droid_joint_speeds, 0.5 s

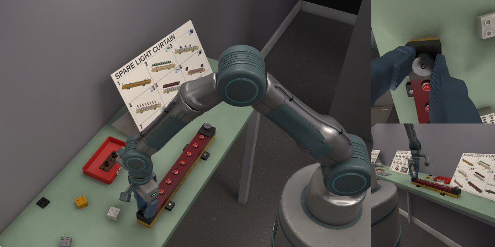R joints -21 40 104 -1 36 137, 544 192 65, 1 0 -100, 90 -43 1, 24. Torso joints 245. Base. Camera 75 899 1276, 30 -64 -71, -91 -42 0

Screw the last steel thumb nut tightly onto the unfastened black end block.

[0.01, 0.00, 0.00, 0.02, 0.01, 0.11, 0.59, 0.000, 0.000, 0.000, 0.000]
